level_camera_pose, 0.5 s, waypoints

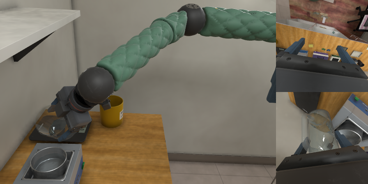R -219 384 515, -62 75 24, 46 60 -66, 85. L 219 144 228, 0 100 0, -1 0 -100, 110. Camera 576, 2 46 89, 100 -5 0
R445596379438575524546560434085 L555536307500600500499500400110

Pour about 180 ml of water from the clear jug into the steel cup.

R445592379438578508546545423075
